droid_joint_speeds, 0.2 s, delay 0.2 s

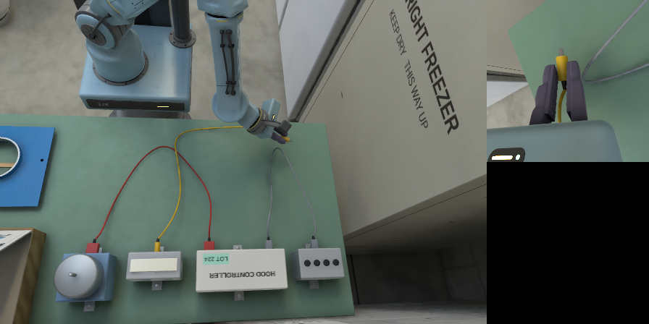R joints -67 38 -19 125 -29 -51 -130, 343 473 885, 16 78 -61, 95 -30 -13, 12. Torso joints 479. Camera 743 259 1653, -39 12 -91, 3 99 12

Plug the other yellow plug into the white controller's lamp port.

[0.15, 0.01, 0.00, 0.09, 0.48, -0.12, 0.19, 1.00, 0.000]
